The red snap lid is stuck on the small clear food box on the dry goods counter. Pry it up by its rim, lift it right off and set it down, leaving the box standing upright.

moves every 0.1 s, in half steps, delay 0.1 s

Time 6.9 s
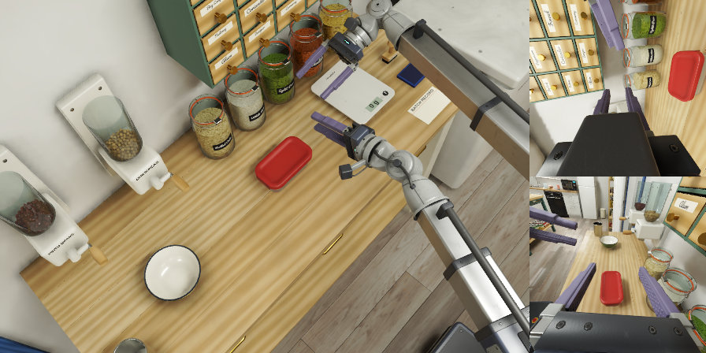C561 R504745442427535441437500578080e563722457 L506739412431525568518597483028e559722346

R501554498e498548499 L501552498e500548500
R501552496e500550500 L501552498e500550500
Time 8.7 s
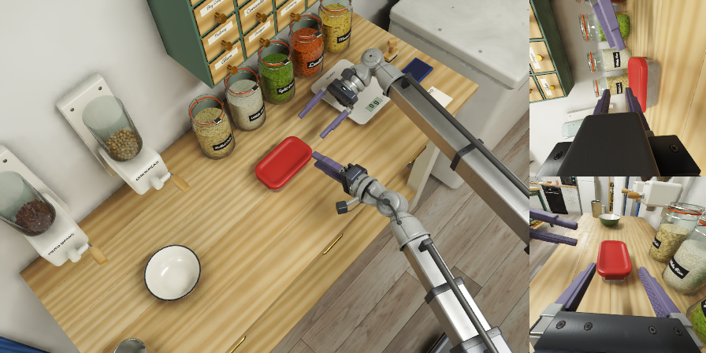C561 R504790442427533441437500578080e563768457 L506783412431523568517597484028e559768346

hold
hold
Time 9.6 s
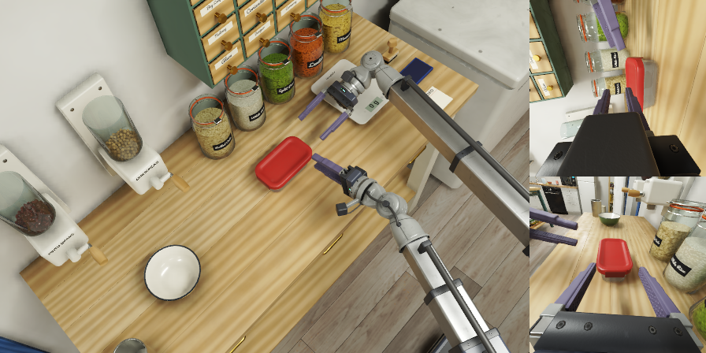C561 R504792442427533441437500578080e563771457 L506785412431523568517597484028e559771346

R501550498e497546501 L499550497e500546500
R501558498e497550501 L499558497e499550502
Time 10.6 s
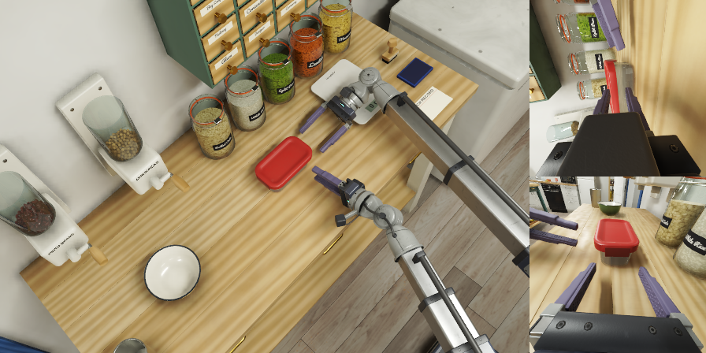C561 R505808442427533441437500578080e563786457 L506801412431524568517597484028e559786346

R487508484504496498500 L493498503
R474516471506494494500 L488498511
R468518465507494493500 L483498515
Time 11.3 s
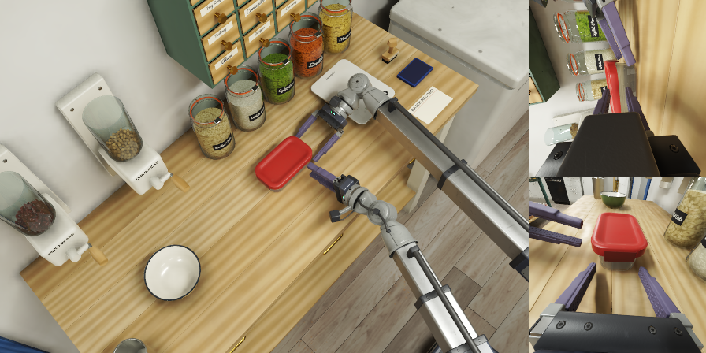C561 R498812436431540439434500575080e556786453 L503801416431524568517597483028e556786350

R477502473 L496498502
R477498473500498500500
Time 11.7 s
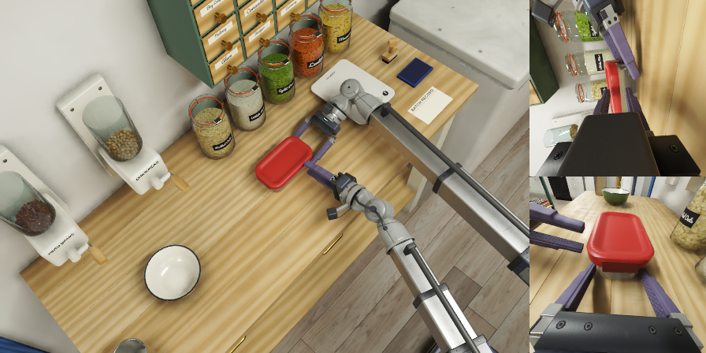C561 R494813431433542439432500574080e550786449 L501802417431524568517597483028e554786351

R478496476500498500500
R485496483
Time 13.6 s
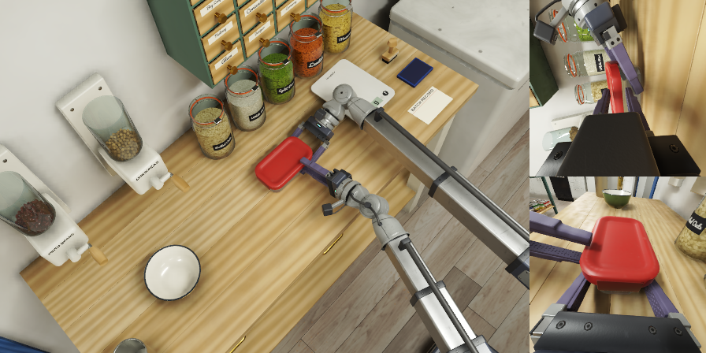C561 R489813426434542438431500573077e546786445 L498802420431524568516597483028e552786354

R501496498
hold
hold
hold
L501496498502500501494
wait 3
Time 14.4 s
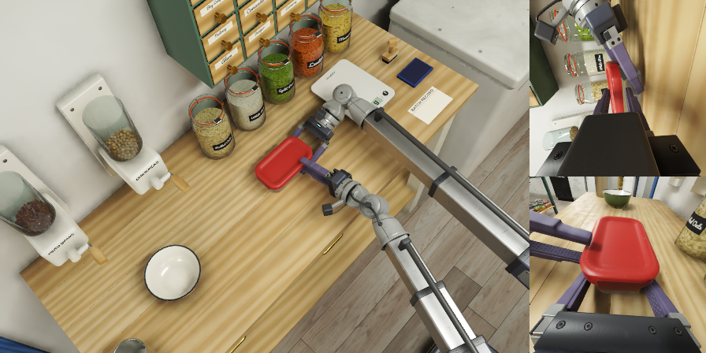C561 R489813426434542438431500573077e546786445 L498801420431524568516597483023e552786354

L501498498500500500494
hold
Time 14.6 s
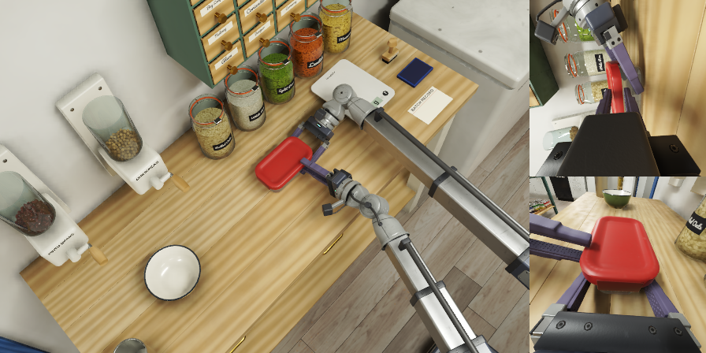C561 R489813426434542438431500573077e546786445 L498801420431523568516597483022e552786354

L501498498500500500494
hold
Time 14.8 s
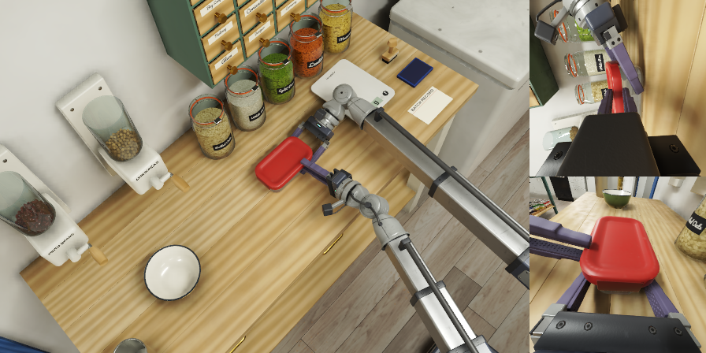C561 R489813426434542438431500573077e546786445 L498801420431524568516597483018e552786354

L501498498500500500494
L501496498
L501494498502500501500
L501490498503500502500
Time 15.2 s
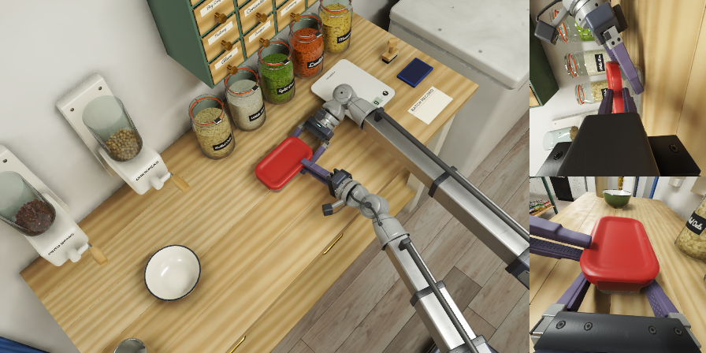C561 R489813426434542438431500573077e546786445 L498801420431523568516597483017e552786354

L501488498
L501484498504502505500
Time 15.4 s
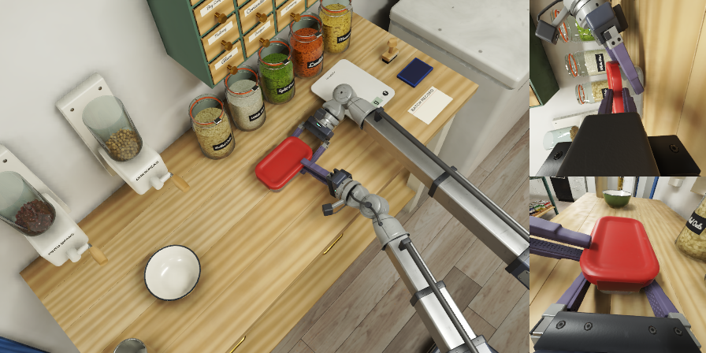C561 R489813426434541437431501573077e546786446 L498801420431523568516597484017e552786354

R500500500 L501480498506502506500
L501480496506500506500
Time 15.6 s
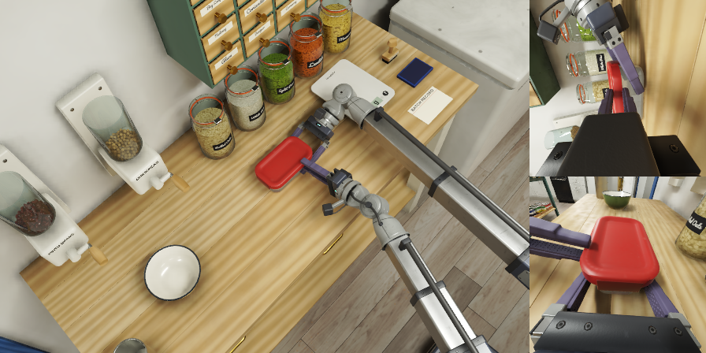C561 R489813426434542437431501573077e546786446 L498800420431522569515598484017e552786354

L499482497507500504500
L501482498506500506500
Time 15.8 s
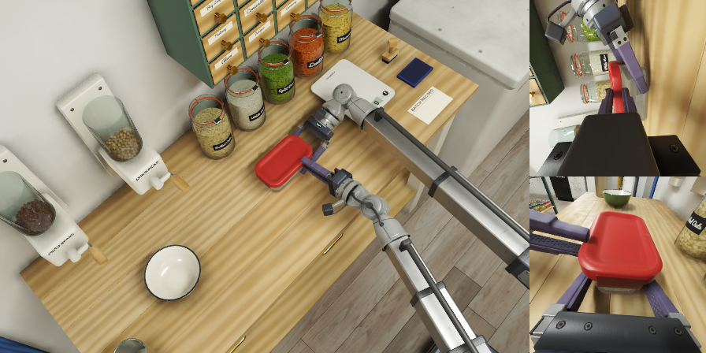C561 R489813426434542438431500573077e546786445 L498799420430519569513598486016e552786354

L501482498506500506500
L501486498
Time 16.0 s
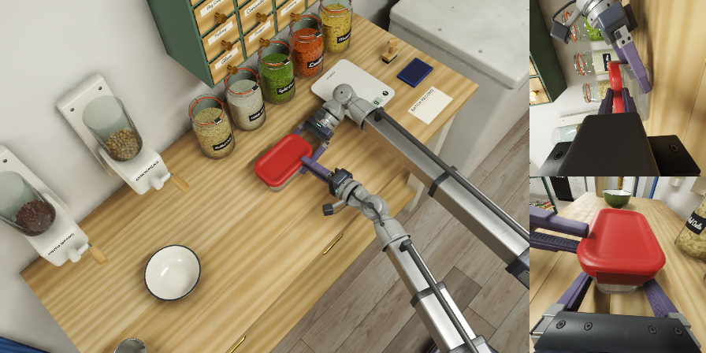C561 R489813426434542438431500573077e546786445 L498797420430516570511599488016e552786353

hold
hold
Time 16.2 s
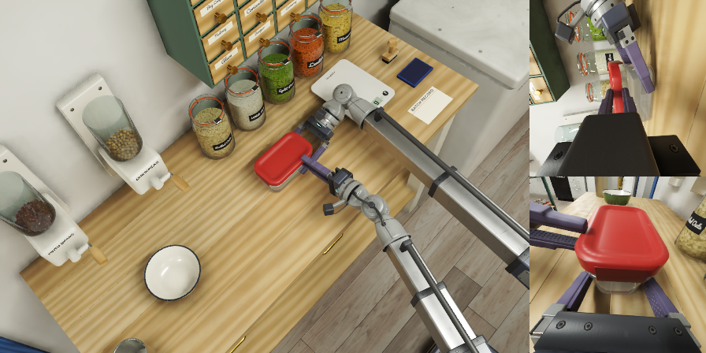C561 R489813426434542438431500573077e546786445 L498796420430515570510599489016e552786353

hold
R501496498500500500510 L492490487503498502500
L479484474504498505500
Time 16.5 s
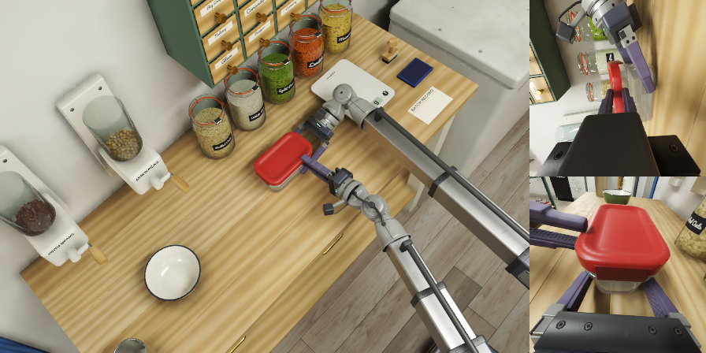C561 R489813426434542438431500573077e546786445 L498796420430515570510599489016e552786353

L456484450504496505500
L442490431503496502500
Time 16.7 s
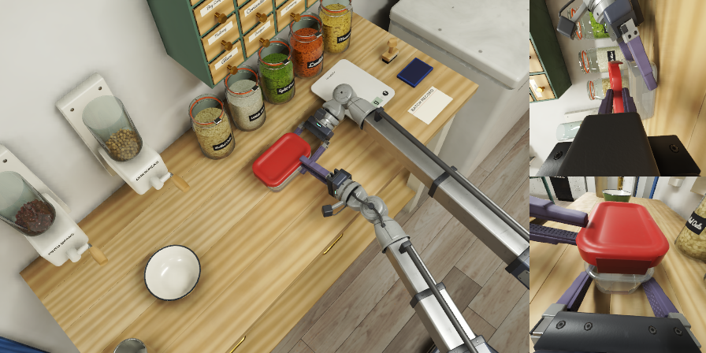C561 R489813426434542438431500573077e546786445 L497795418429513569509599491016e551786352

R499498497 L433494420502494501500
R503498499 L432496417502494501500
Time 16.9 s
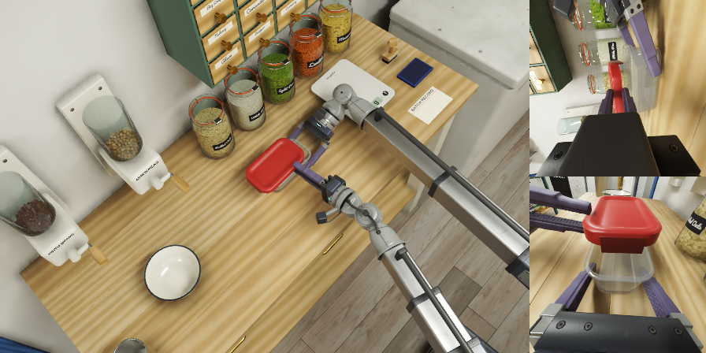C561 R489813426434542438431500573080e546786445 L491794412428512569508599492016e547786347

R515498510 L431496419500492500500
R531496525 L429498418500492500500
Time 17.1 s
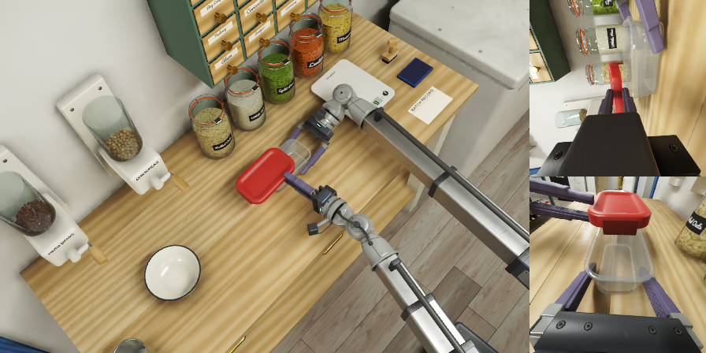C561 R489813426434542438431500573080e546786445 L484794404427511567508599492016e543786340

R539496535500502500500 L429498418500494500500
R540494538499504502500 L434500421500494500500
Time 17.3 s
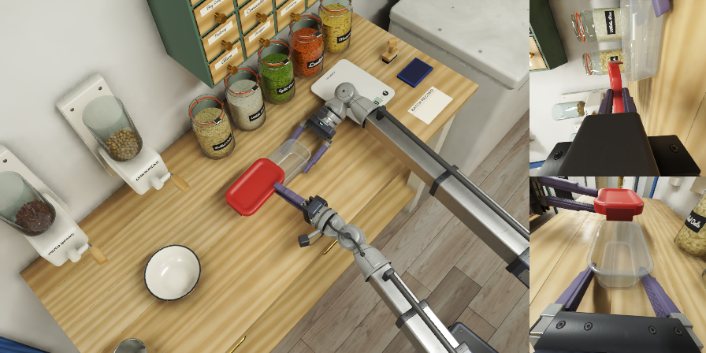C561 R492813428434542438431500573080e548786447 L477794396425511565508599492016e538786334

R543486540495506504500 L444512432496494495500
R548474543492506509500 L456528447490494489500
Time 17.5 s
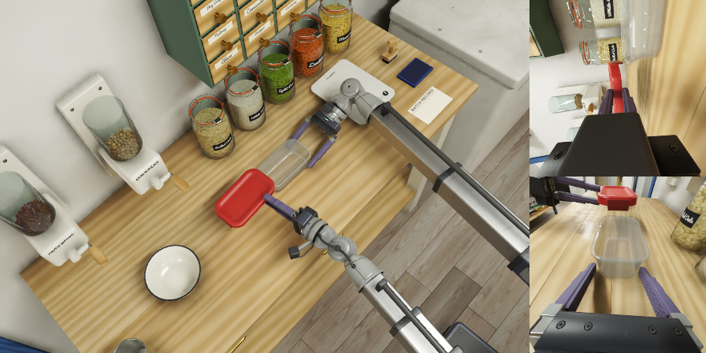C561 R496813432433541438432500574080e552786450 L471794389424512564509599492016e533786328

R550464547490508512500 L471544464487496484500
R547458545487508516500 L483550479483498482500
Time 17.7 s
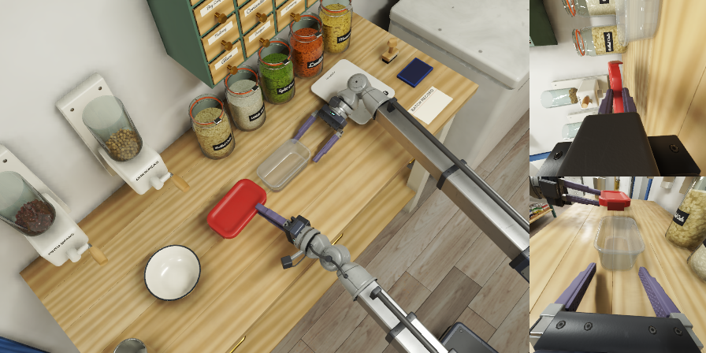C561 R500811437431538439434500575080e557786454 L466796383423516562512599490016e530786325

R540458538487508516500 L492550490485500483500
R529464529490506512500 L499540497487500484500
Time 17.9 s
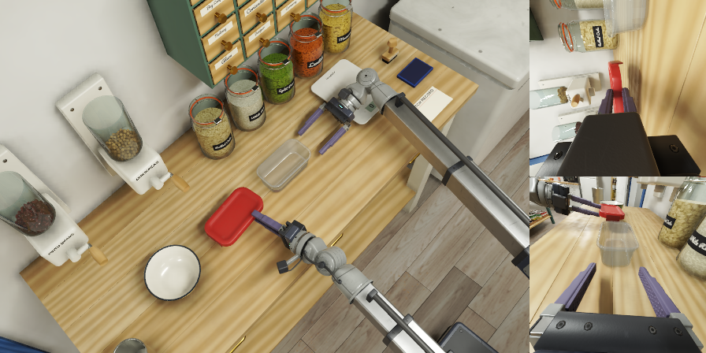C561 R505807441427533440436500577080e563786458 L464801381424523560518597485016e528786324

R515476514495504508500 L501528498492500487500
L501516498495500492500
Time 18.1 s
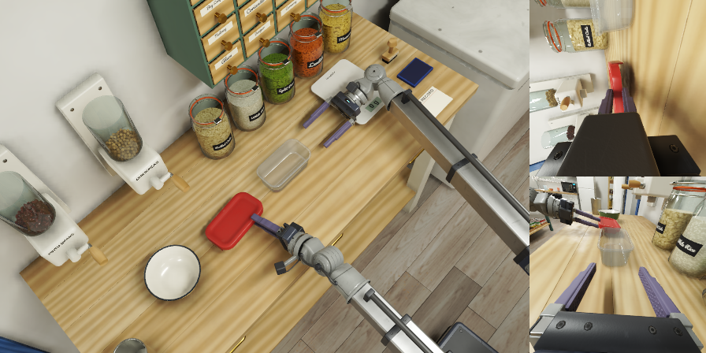C561 R508804445425527440438500578080e568787460 L463806380425530559523595481016e526787324

R501494498499500502500 L501508498498500496500
hold
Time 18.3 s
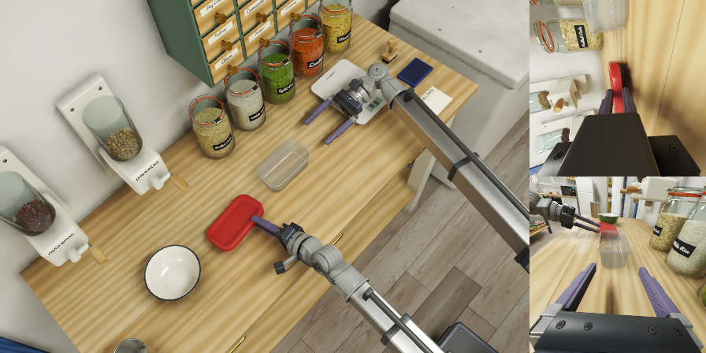C561 R508803445424525440438500579080e569786461 L464808380426534559526594479016e526786325

hold
hold
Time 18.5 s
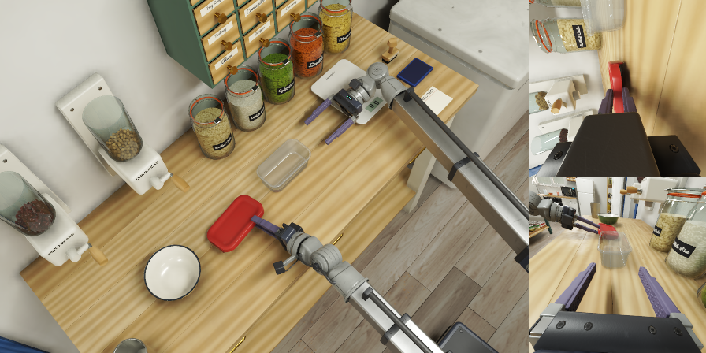C561 R509802445424525440438500579080e569786461 L464808380427535558527594478016e526786325

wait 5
R501498498 L501498498500502500513
hold
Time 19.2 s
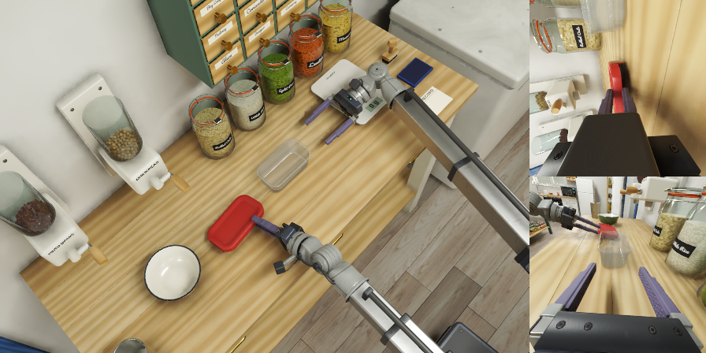C561 R509802445424525440438500579080e569786461 L464808381427535558527594478016e526786325

hold
hold
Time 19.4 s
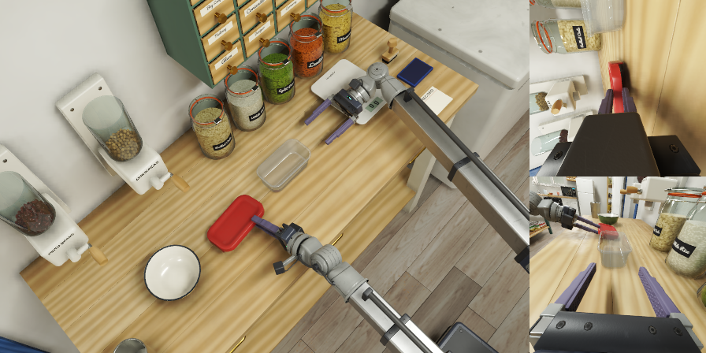C561 R509802445424525440438500579080e569786461 L464808381427535559527594478020e526786325

hold
hold
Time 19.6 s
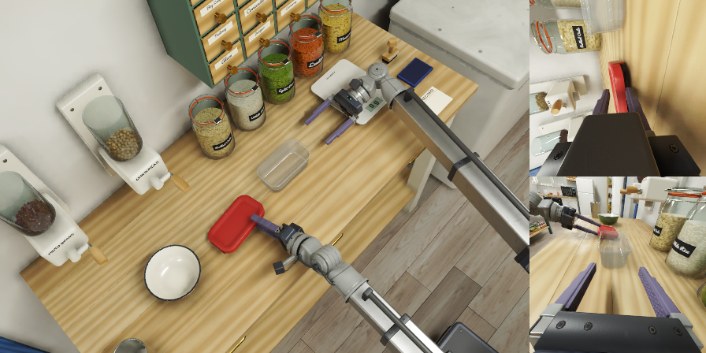C561 R509802445424525440438500579080e569786461 L464808381427535559527594478029e526786325

L511498490
L531498475
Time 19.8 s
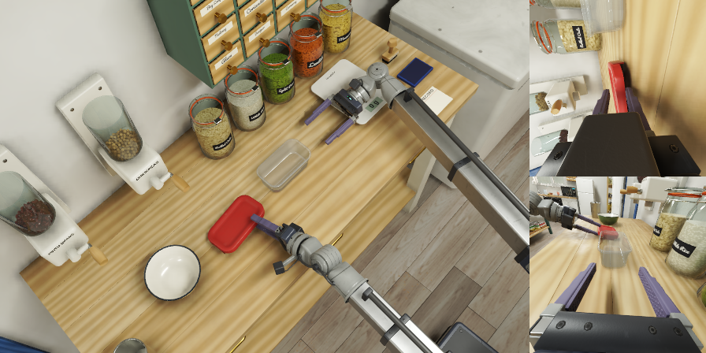C561 R509802445424525440438500579080e569786461 L464808380427535559527594478029e526786324

L546490463502500504500
L551476459506500509500
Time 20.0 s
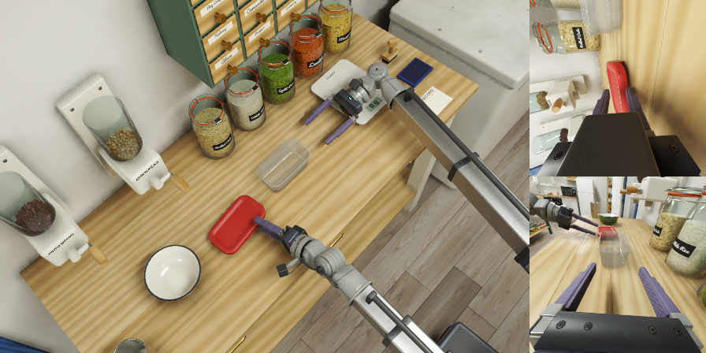C561 R509802445424525440438500579080e569786461 L467808378427535559527594478029e528786323

L541474467508500510500
L522482481
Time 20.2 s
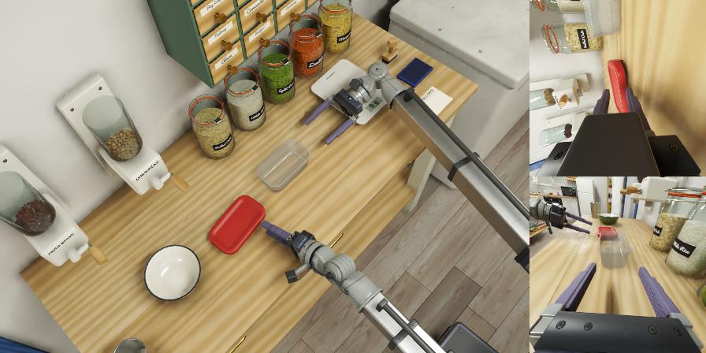C561 R509802445424525440438500579080e569786461 L472806374426531560524595480029e533786318

hold
hold
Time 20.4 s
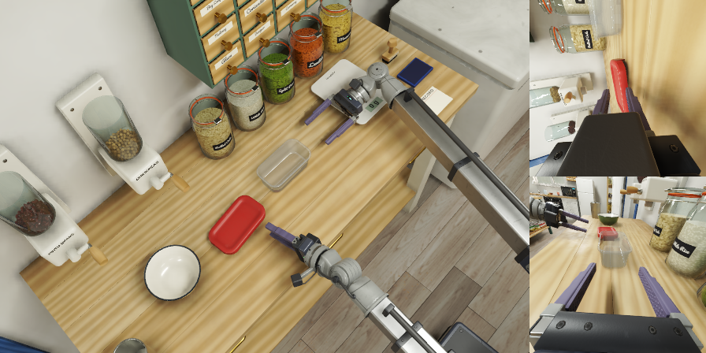C561 R509802445424525440438500579080e569786461 L474805373426529560522596481029e536786316

hold
L513472487508498510540
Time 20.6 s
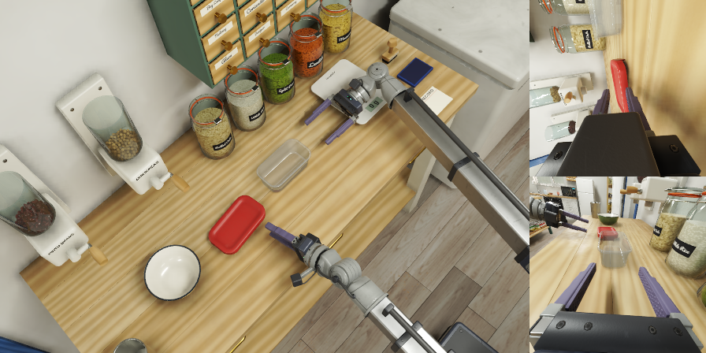C561 R509802445424525440438500579080e569786461 L474805373426529560522596481029e536786316

L525450476514498519540
L536444471516500520540
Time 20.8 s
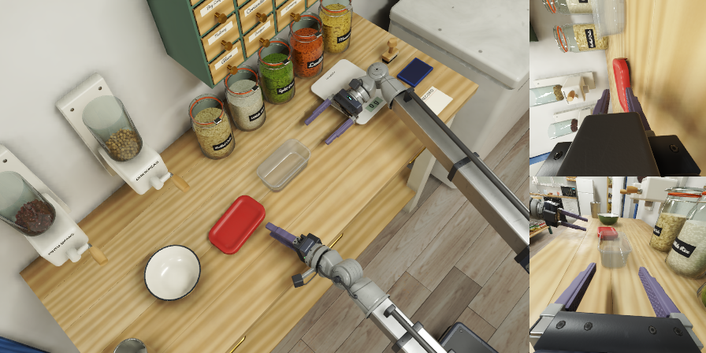C561 R509803445424525440438500579080e569786461 L475802372424525560519597484029e537786315

L531454475513502516540
L525468480510500511540
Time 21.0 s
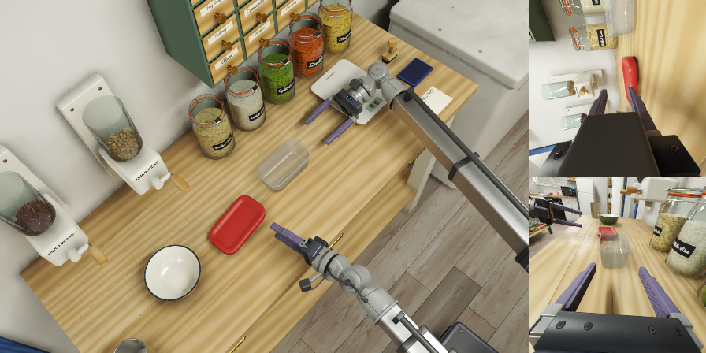C561 R509802445424525440438500579080e569786461 L478797369423517561513599489044e541786312

L519478486507500507532
L511488490
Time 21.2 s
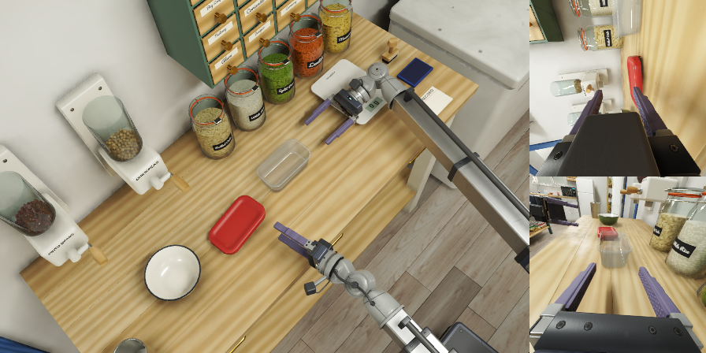C561 R509802445424525440438500579080e569786461 L481794367422512562509599492066e545786308

hold
hold
